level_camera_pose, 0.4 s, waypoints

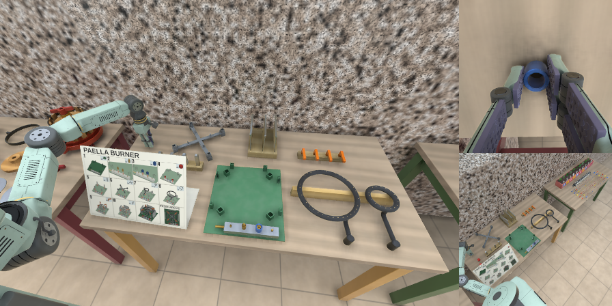R -466 761 835, 0 100 0, -17 0 -99, 24. Base. Camera 785, -2 72 70, 100 3 0
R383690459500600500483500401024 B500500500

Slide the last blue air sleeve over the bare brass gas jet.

R384687458500600500483500401001
